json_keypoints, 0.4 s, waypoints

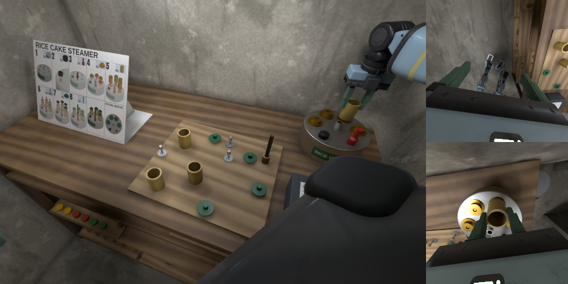R 357 -750 145, 0 0 -100, -77 -64 0, 42. L 376 163 291, 0 0 -100, 28 -96 0, 110. Base. Head -36 45. Camera 169 -48 537, 57 -42 -71, -59 -81 0
{"right": {"points": [357.1, -750.0, 264.9, 380.7, -729.9, 144.9, 333.0, -769.4, 144.9]}, "left": {"points": [376.4, 163.2, 410.9, 394.2, 100.6, 290.9, 358.0, 225.5, 290.8]}, "base": [0.0, 0.0, 0.000], "head": [-0.630, 0.786]}

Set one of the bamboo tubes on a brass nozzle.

{"right": {"points": [357.0, -750.0, 258.9, 379.2, -731.1, 139.0, 334.4, -768.1, 138.9]}, "head": [-0.629, 0.786]}
